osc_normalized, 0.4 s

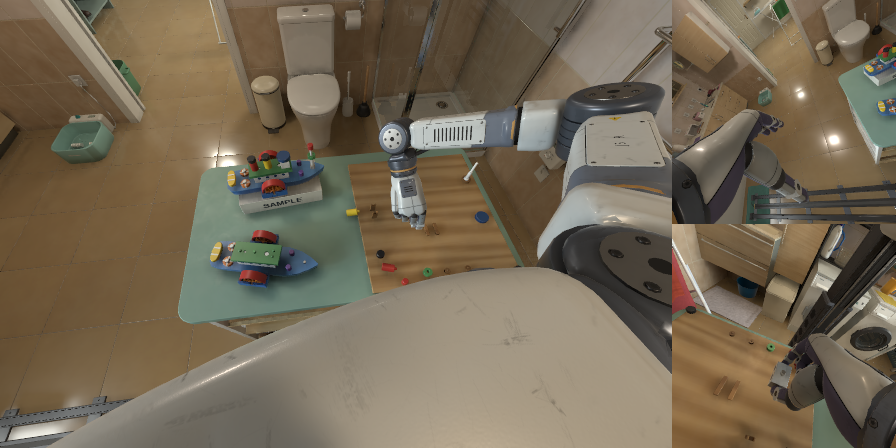R 353 -356 129, -9 -26 -96, -94 34 0, 18, tips 15 25 124, 16 70 125, 6 45 63, -10 42 56, -22 41 51. L 338 506 532, 0 0 -100, -100 0 0, 96, tips 15 12 123, 21 -106 124, 4 -106 125, -13 -107 122, -28 -104 102. Base. Head -23 60. Camera 111 -26 707, 46 -19 -87, -39 -92 0

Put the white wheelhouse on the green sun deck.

[0.115, 0.575, 0.000, 0.003, 0.005, -0.067, 0.95, 0.000, 0.000, 0.000, 0.000, 0.000, 0.000, 0.000, 0.000, 0.000, 0.000, 0.000, 0.000, 0.000, 0.000, 0.000, 0.000, 0.000, 0.000, 0.000, 0.000, 0.000, -1.00, 0.000, 0.000, 0.000, 0.000, 0.000, 0.000, 0.000, 0.000, 0.000, 0.000, 0.000, 0.000, 0.000, 0.000, 0.000, 0.000, 0.000, 0.000, 0.000, 0.000]
